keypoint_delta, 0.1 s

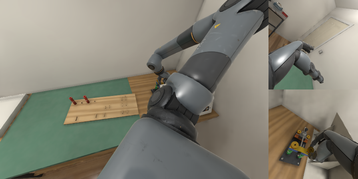R 220 479 498, 0 100 -1, 100 0 7, 10, tips 17 27 123, 25 63 125, 6 45 63, -14 42 56. L -516 131 -71, -25 2 97, 96 -11 26, 96, tips 17 13 122, 29 -106 123, 6 -107 125, -18 -107 121. Base. Head -57 48. Camera 1478, 0 74 67, 100 0 0

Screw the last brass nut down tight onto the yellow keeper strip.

R501505500508500501488501499t503513497i499487496m500500501r500500500 L500500500 B500500500 E501500
